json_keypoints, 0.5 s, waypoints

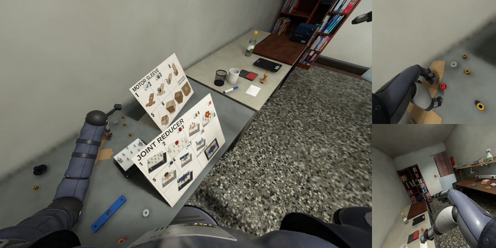R 470 -467 584, 91 -5 -40, 8 -95 31, 96, tips 15 -12 123, 21 106 124, 4 106 125, -13 107 122, -28 104 102. L 561 394 66, 2 1 -100, -63 -78 -2, 42, tips 15 -18 124, 24 -75 125, 6 -75 125, -10 -40 66, -21 -39 60. Base. Camera 125 -5 655, 62 -4 -79, -6 -100 0
{"right": {"points": [360.3, -461.3, 632.6, 465.1, -412.4, 566.4, 474.8, -522.3, 602.2], "thumb": [14.9, -12.0, 123.1], "index": [21.1, 105.7, 124.2], "middle": [3.9, 106.3, 125.3], "ring": [-12.5, 106.7, 121.6], "little": [-28.2, 104.4, 102.2]}, "left": {"points": [558.9, 392.3, 186.2, 541.9, 369.6, 65.6, 580.6, 417.9, 66.9], "thumb": [15.1, -18.3, 124.4], "index": [23.5, -75.3, 125.2], "middle": [6.3, -75.0, 125.3], "ring": [-9.7, -40.2, 66.0], "little": [-21.4, -39.0, 60.0]}, "base": [0.0, 0.0, 0.000]}

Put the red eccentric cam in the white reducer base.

{"right": {"points": [360.3, -461.3, 632.6, 465.2, -412.4, 566.4, 474.9, -522.3, 602.2]}, "left": {"points": [568.7, 398.8, 177.6, 567.5, 369.8, 57.1, 571.7, 431.2, 58.1], "thumb": [15.3, -18.1, 124.4], "index": [23.7, -74.9, 125.4], "middle": [6.3, -75.2, 125.4], "ring": [-10.6, -40.2, 66.0], "little": [-21.1, -39.0, 60.4]}, "base": [0.0, 0.0, -0.001]}
